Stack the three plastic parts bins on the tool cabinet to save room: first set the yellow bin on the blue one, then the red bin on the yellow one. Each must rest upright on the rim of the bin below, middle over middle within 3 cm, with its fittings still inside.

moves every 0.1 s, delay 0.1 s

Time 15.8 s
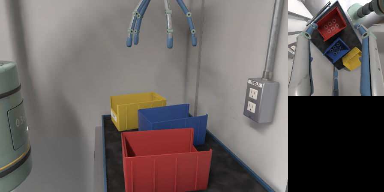C516 R513509425500600500481500598182t500400692i595469692m559581692r441581692l405469692e463419416

hold
R499504505
R497508512500499500500
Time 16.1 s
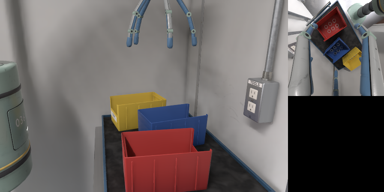C516 R513509426500600500481500598182t500400692i595469692m559581692r441581692l405469692e463420417

R494514523
R492520533500498500500
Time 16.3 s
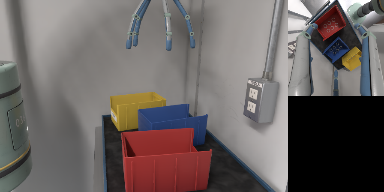C516 R512512430500600500480500598182t500400692i595469692m559581692r441581692l405469692e463420419

R491525539500497500500
R490527542
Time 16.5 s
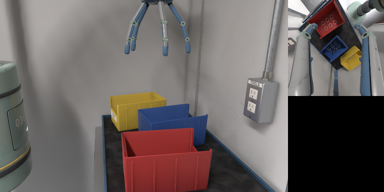C516 R510517439500600500478500597182t500400692i595469692m559581692r441581692l405469692e462423425

R489528543500498500500
R489527543500497500500
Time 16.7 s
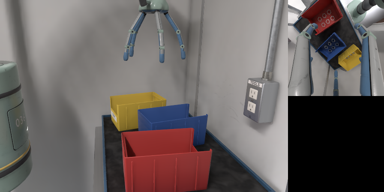C516 R507524448499600499476501597182t500400692i595469692m559581692r441581692l405469692e462426432

R490526544501497499500
R490527543501497499500
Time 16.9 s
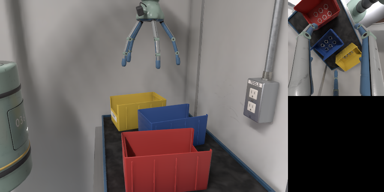C516 R505529457500600499474501597182t500400692i595469692m559581692r441581692l405469692e462429438

R489528543
R490528544501498500500
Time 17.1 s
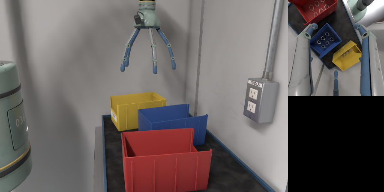C516 R502535466500600499473501596182t500400692i595469692m559581692r441581692l405469692e461434445

R490527544501497500500
R490527543501497499500
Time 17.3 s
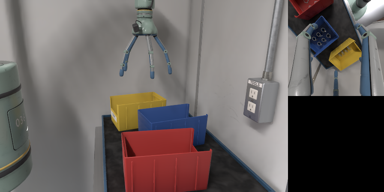C516 R500541476499600499470501596182t500400692i595469692m559581692r441581692l405469692e461439452

R489528542501497499500
R489528542
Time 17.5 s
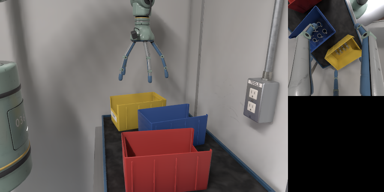C516 R498547485500600499469501595182t500400692i595469692m559581692r441581692l405469692e461444458

R489528543501498500500
R490528543501497500500
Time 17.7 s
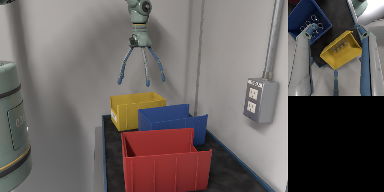C516 R495553494499600499467501595182t500400692i595469692m559581692r441581692l405469692e461451464

R491529540
R492530534502498499500
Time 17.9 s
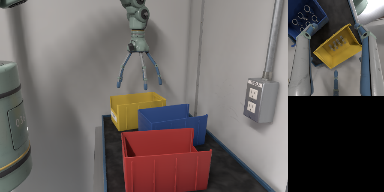C516 R493559503499600499465501594182t500400692i595469692m559581692r441581692l405469692e461459470

R494528523
R497524511501499499500
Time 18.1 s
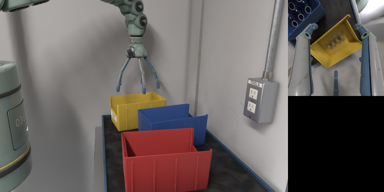C516 R491566509499600499464500593182t500400692i595469692m559581692r441581692l405469692e461465473

R500515503
hold
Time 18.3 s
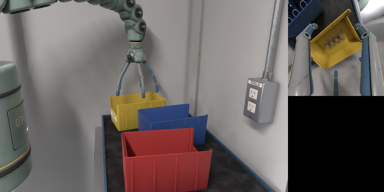C516 R491569510500600499464501593182t500400692i595469692m559581692r441581692l405469692e461468474

hold
hold
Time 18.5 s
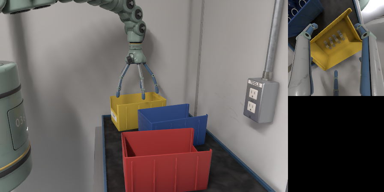C516 R491569510500600500464500593182t500400692i595469692m559581692r441581692l405469692e461468474

R500500501
hold
R500502500
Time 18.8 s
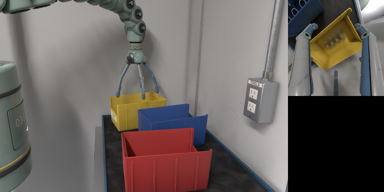C516 R491569510500600500464500593182t500400692i595469692m559581692r441581692l405469692e461468474

R500509500
R500516501500500501500
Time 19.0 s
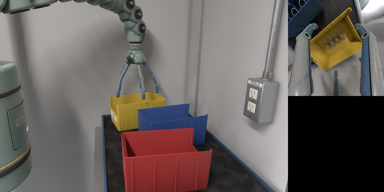C516 R491570510500600500464500593182t500400692i595469692m559581692r441581692l405469692e461469474

R500522501
R500525500
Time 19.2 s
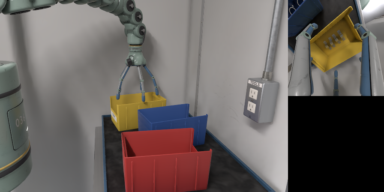C516 R491574510499600500464500593182t500400692i595469692m559581692r441581692l405469692e462473475

R499523499
R499517499
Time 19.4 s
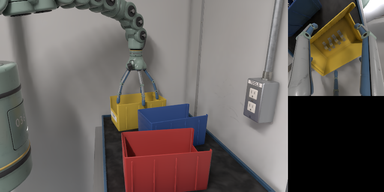C516 R491579510499600500464500593182t500400692i595469692m559581692r441581692l405469692e463477475

R499509499
hold
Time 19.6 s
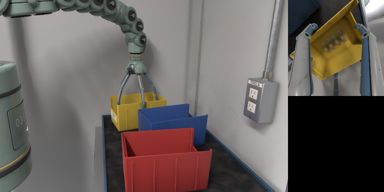C516 R491583510499600500464500593182t500400692i595469692m559581692r441581692l405469692e463478475

R500500500
hold
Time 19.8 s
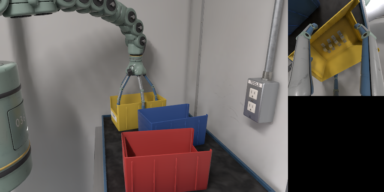C516 R491583510499600500464500593182t500400691i595469692m559581692r441581692l405469692e463478475

Rt500496498m499499499r501499499
Rt500507502m492488504r508488504
Rt500521507m490486505r510486505
Rt500521507m490486504r510486504
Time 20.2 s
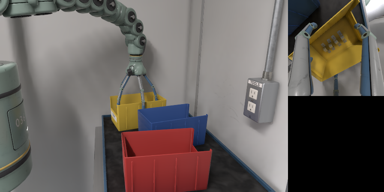C516 R491583510499600500464500593175t500403692i595469692m554575693r446575693l405469692e463478475

Rt500515504m494491502r506491502
Rt500515504m494492501r507491502
